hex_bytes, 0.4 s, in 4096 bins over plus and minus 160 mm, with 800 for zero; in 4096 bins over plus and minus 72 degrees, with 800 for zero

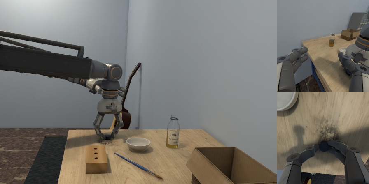R -96 334 950, -1 100 0, -93 -1 -37, 21, tips 0 -18 144, 12 21 146, -12 21 146. L -80 197 1091, 88 26 -39, -41 -1 -91, 80, tips 0 49 145, 12 -48 146, -12 -48 146. Camera 350, 1 17 99, 100 -6 0

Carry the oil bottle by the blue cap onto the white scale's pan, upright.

80380578E800800800F3B8008008008008008008008008008008008008008008007208007B180180083E7FE80083E7FE
